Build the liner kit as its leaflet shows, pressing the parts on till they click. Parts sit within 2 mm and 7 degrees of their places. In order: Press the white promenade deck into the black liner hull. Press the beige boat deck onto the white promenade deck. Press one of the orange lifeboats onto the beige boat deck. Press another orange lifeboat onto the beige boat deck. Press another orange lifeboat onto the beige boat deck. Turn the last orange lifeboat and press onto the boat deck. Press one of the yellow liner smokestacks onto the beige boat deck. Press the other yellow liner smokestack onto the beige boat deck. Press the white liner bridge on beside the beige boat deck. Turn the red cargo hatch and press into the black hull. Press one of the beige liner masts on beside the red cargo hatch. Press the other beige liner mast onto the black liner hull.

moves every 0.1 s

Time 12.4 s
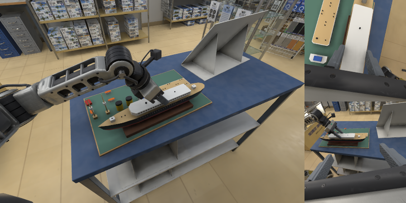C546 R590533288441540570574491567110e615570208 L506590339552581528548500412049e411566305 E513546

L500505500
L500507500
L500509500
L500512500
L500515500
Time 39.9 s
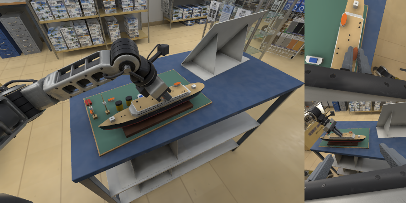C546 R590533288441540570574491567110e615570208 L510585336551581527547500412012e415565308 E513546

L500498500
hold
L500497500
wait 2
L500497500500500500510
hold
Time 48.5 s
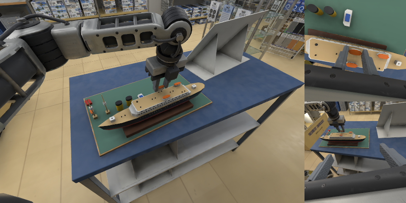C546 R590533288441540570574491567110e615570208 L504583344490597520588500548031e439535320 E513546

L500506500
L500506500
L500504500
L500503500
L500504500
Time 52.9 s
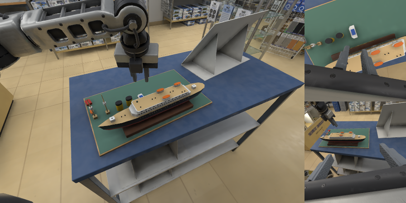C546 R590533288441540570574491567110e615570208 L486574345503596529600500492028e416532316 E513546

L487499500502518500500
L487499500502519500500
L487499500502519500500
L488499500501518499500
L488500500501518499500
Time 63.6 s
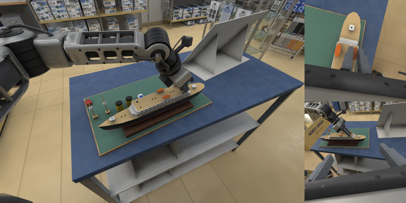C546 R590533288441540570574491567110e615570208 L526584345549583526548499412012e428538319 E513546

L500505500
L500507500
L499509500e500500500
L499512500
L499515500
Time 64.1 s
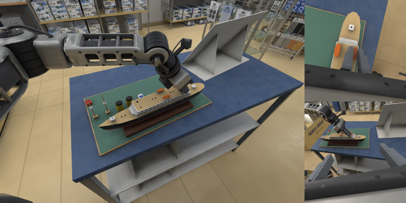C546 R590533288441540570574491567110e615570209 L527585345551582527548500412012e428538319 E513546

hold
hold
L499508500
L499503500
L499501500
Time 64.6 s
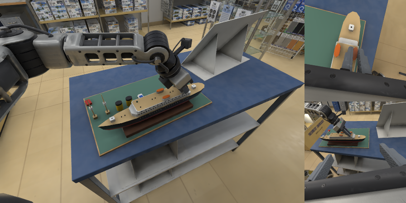C546 R590533288441540570574491567110e615570208 L526585345550582527548500412012e427538319 E513546

L499499500
L499498500
hold
hold
L499498500500500500510
hold
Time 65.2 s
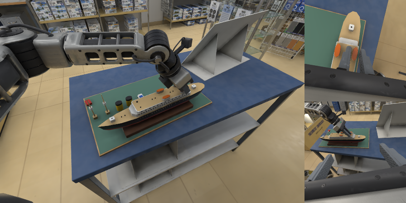C546 R590533288441540570574491567110e615570208 L526585345550583526548499412022e428538319 E513546

hold
hold
L501500500
hold
hold
hold
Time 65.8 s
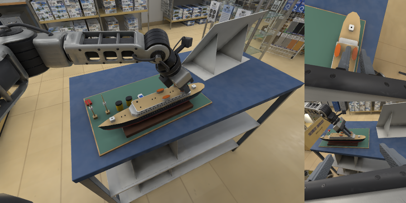C546 R590533288441540570574491567110e615570208 L526584345550583526548499412022e428537319 E513546

L495488500
L489477501500500501515
L475479504500500502500
L460489506499500502500
L453498507498500502500
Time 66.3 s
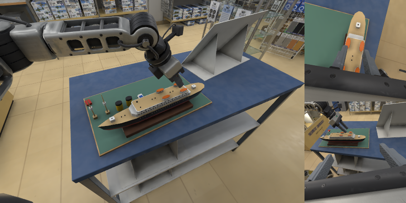C546 R590533288441540570574491567110e614570208 L516577347548584526548500412037e419534317 E513546

L452505506498500503500
L453510506498500503500
L454512507498500503500
L454515506498500503500e469501481
L455518506499500503500
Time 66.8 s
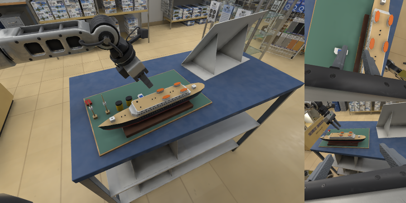C546 R590533288441540570574491567110e615570208 L490582350544587523548499412037e400535307 E513546

L459523506499500503500
L464529505498500503500
L476530504
L487526502
L495516500500500501500
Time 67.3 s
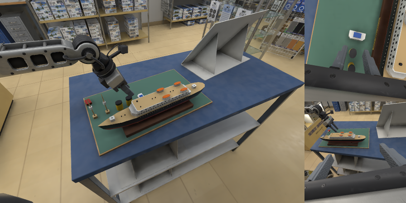C546 R590533288441540570574491567110e615570208 L474595352541589522548499412037e392539300 E513546

hold
hold
hold
L500508500500499500500
L500517501
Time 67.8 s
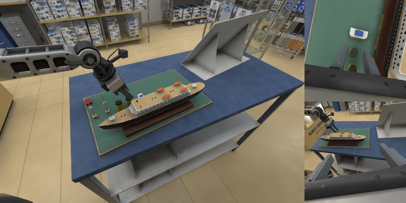C546 R590533288441540570574491567110e615570208 L473599352540589522549500413037e392540300 E513546

L500519501
L500515500
L500510499
L500506500
L500503500
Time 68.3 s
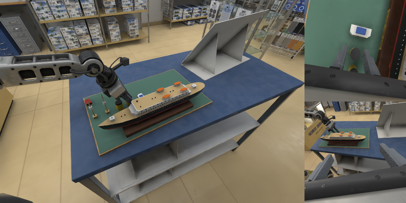C546 R590533288441540570574491567110e615570208 L474605352540589522549500413037e393542301 E513546

hold
hold
L500500500500500500463
hold
hold
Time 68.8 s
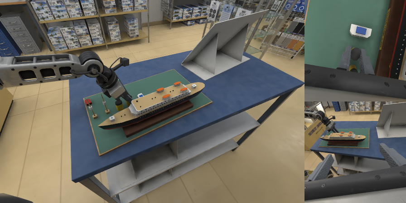C546 R590533288441540570574491567110e615570208 L474605352540589522549500413020e393543301 E513546

hold
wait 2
L500485500
L502469500
L508458499e501482503
L515454497
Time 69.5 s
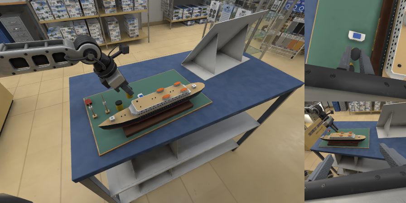C546 R590533288441540570574491567110e615570208 L476592352540589522549500413020e393539301 E513546

L524455495
L531460494
L538466494
L542472493
L545476492
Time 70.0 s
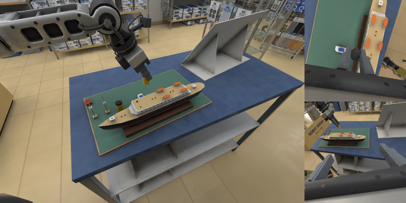C546 R590533288441540570574491567110e615570208 L495572348540589522549500413020e404531310 E513546

L547481492
L546494492
L542508493e535498513
L527520495500501499500e520504507
L511524498
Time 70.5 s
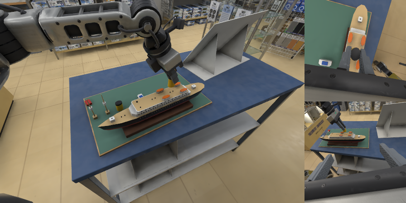C546 R590533288441540570574491567110e615570208 L515575345540589522548500412020e422529318 E513546

L502517499
hold
hold
hold
L500503500
L500505500
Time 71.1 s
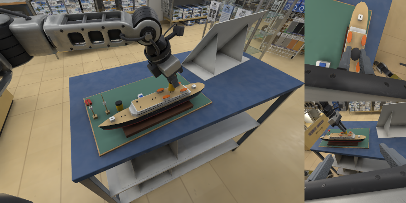C546 R590533288441540570574491567110e615570208 L515578345540589522548500412020e423531318 E513546

L500505500
L500504500
L500504500
L500505500
L500508500
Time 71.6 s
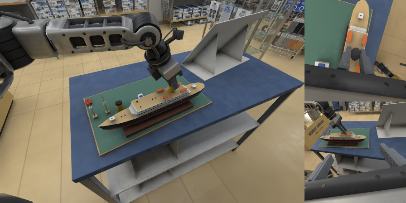C546 R590533288441540570574491567110e615570208 L515581345540589522548500412020e423532318 E513546

L499510500
L499513500
L499516500
hold
hold
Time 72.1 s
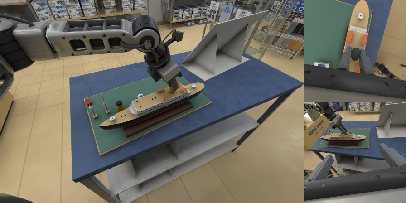C546 R590533288441540570574491567110e615570209 L516581345542588523548500412020e422533318 E513546

L499509500
L499503500
L499501500
L499499500
hold
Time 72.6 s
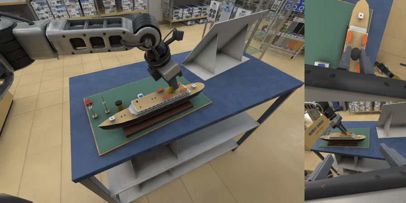C546 R590533288441540570574491567110e615570208 L515581345541589522548500412020e422533318 E513546

L499498500
hold
hold
L499497500500500501511
hold
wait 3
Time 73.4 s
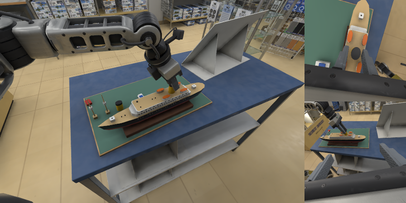C546 R590533288441540570574491567110e615570208 L515580345540589522548500412031e423532318 E513546

hold
L499485500
L496471500500499500500
L487472501500493500500
L477483501499486500513
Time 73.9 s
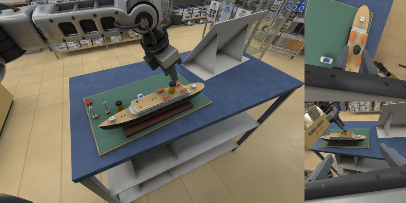C546 R590533288441540570574491567110e615570208 L511570345538589525554500416031e421528317 E513546

L474493502500482500500
L475499502500482500500
L476503502500482500500
L477505501500482500500
L477506501499482501500
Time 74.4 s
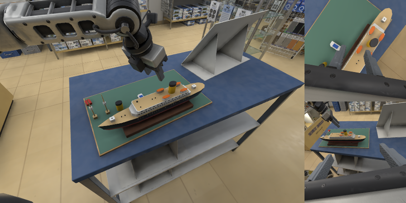C546 R590533288441540570574491567110e615570208 L498571346528589536579500439044e412527314 E513546

L477506501499482501500e490497495
L477507501500482500500e491498495
L477507501500482500500e490500495
L476508501499482501500
L477508501500482501500
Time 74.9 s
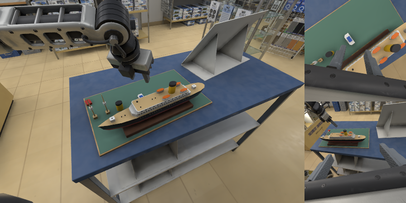C546 R590533288441540570574491567110e615570208 L485574346514589542595500470044e407527311 E513546

L478509500500482500500
L478509500500483500500
L478510500500483500500
L479512500499482500500
L480513500499482500500
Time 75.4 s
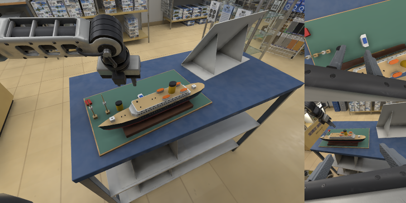C546 R590533288441540570574491567110e615570208 L473580346499590544600499503044e403529309 E513546

L481514500500482501500
L482516499500482501500
L484517499500482500500
L486518500500482500500e501504501
L488521500499483500500
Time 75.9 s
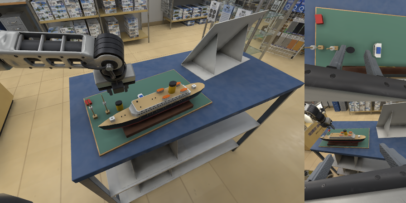C546 R590533288441540570574491567110e615570208 L464589346484590541593500536044e403532309 E513546

L492523499500486500500
L494524499500490500500
L497516499500495500500
hold
hold
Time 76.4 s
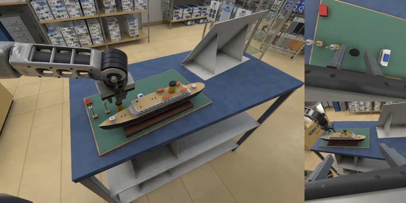C546 R590533288441540570574491567110e615570208 L462597346479590539588500548044e404536310 E513546

hold
L501508501500501500500
L500516501500502500500
L500518500
L500515500
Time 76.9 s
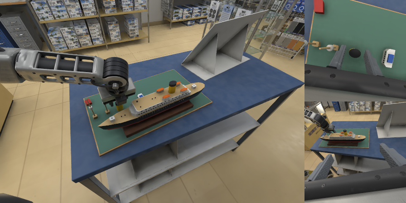C546 R590533288441540570574491567110e615570208 L462603346480590539589500546044e404539310 E513546

L500510500
L500507500
hold
hold
L500500500500500500460
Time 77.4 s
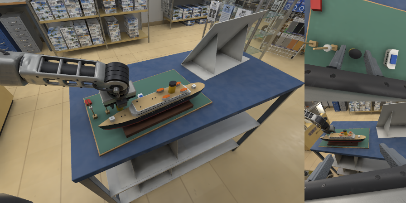C546 R590533288441540570574491567110e615570208 L462606346480590539589500546044e405540310 E513546

L500500500500500500460
L500500500500500500460
L500500500500500500490
L500500500500500500490
L500500500500500500490
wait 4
L501484499
L502468499
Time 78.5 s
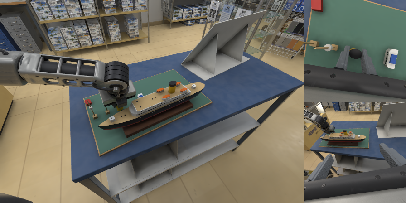C546 R590533288441540570574491567110e615570208 L463603346480590539589500546027e405539310 E513546

L508458497e505479504
L516455495
L526457493
L534463491499499500500
L540469490
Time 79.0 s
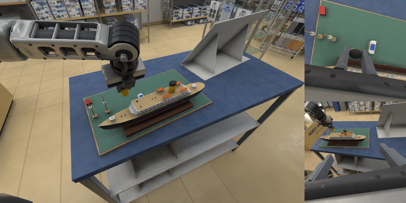C546 R590533288441540570574491567110e615570208 L473580343480590539588500547027e413529314 E513546

R500500500 L543475488500499500500e543477513
L545482487e546469509
L544490488e545473505
L531506492500499500500
L517517496
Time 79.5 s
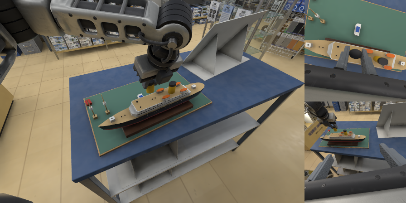C546 R590533288441540570574491567110e614570208 L495574337479590538588500548027e435519319 E513546

L506515498
hold
hold
hold
L500503500500501500500
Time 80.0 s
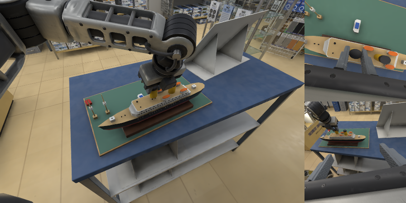C546 R590533288441540570574491567110e615570208 L497578336479590538588500548027e437521319 E513546

L501506500
L501506500
L500504500
L500504500
L500505500
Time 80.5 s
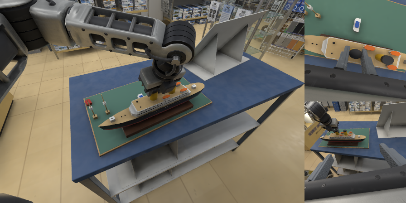C546 R590533288441540570574491567110e615570208 L497581336479590539588500548027e437522319 E513546

L500507500
L500510500
L500513500
L500516501
hold
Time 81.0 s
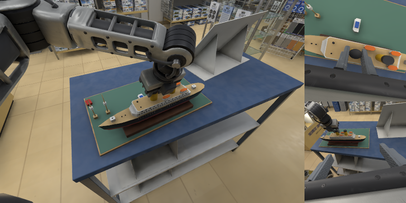C546 R590533288441540570574491567110e615570209 L497581337479589540588499548027e438523320 E513546

hold
hold
L500509500
L500504500
L500501500
L500500500
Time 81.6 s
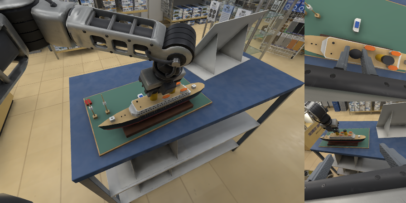C546 R590533288441540570574491567110e615570208 L497581336479590539588500548027e437522320 E513546

L500499500
L500498500
hold
hold
L500498500500500500511
hold
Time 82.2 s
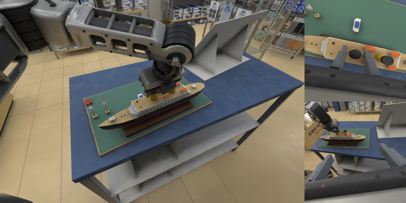C546 R590533288441540570574491567110e615570208 L497580336479590539588500548038e437522320 E513546

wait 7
L500501500
hold
hold
hold
L499485501
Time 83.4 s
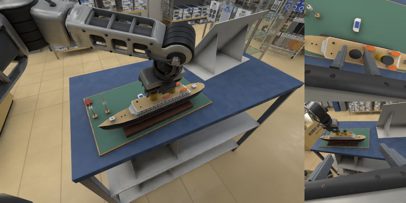C546 R590533288441540570574491567110e615570208 L497581336479590539588500548038e437522320 E513546

L498473503500502500500
L495478509501508500500
L491493515501515501500
L491502517501518501500
L492505515501518500500
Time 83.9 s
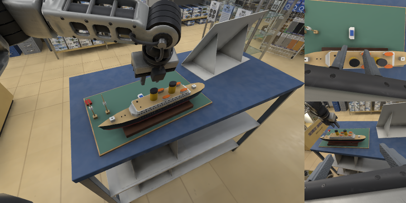C546 R590533288441540570574491567110e615570208 L494574343488589544596500527038e430519318 E513546

L493507512502517500500
L494508512502517500530
L494508512502518500500
L494508512502518500500
L494508511502517500500e482505494
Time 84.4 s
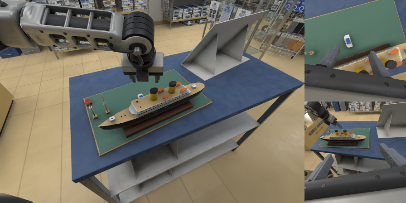C546 R590533288441540570574491567110e615570208 L490578349503588548600500494068e418523316 E513546

L495509511501517500500e480503493
L495509511501518500500
L495510511502518499500
L495511510502517499500
L496512508501517499500
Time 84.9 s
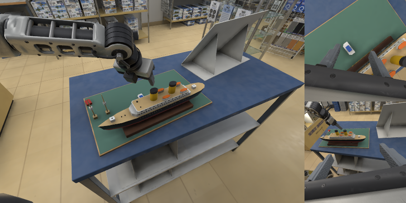C546 R590533288441540570574491567110e615570208 L488583355520586547592500461068e408526312 E513546

L497512507501518499500
L497513506502518499500
L497513505502517499500
L498514504501517499500
L499515503501518499500
